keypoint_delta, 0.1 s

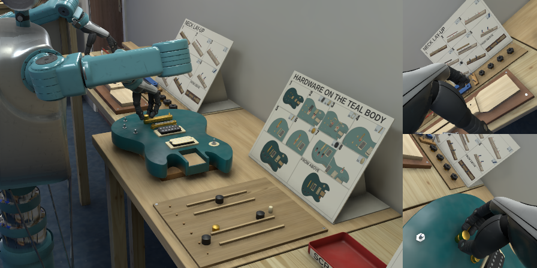R -170 666 1615, 0 100 0, 71 0 70, 18, tips 14 30 124, 24 62 126, 6 64 125. L -365 564 1927, 0 100 0, -85 0 -53, 96, tips 15 12 123, 21 -106 124, 4 -106 125. Base. Camera 1612, 1 41 91, 100 -1 0

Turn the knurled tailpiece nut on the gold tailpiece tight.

R500500500513500487487500513t501499500i500503500m500501500 L500500500 B500500500
